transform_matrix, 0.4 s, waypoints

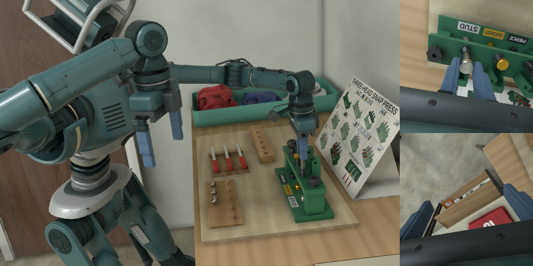R 383 -260 410, 0 0 -100, 0 100 0, 110. L 565 181 190, 0 0 -100, -41 91 0, 21. Base. Camera 763 -889 735, -40 83 -39, 92 38 -12
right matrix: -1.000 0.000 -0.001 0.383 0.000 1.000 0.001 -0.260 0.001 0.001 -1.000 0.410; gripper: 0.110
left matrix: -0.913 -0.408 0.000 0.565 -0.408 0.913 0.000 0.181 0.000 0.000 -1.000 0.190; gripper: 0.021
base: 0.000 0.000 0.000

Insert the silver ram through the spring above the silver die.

left matrix: -0.913 -0.408 0.000 0.565 -0.408 0.913 -0.001 0.181 0.000 -0.001 -1.000 0.158; gripper: 0.000
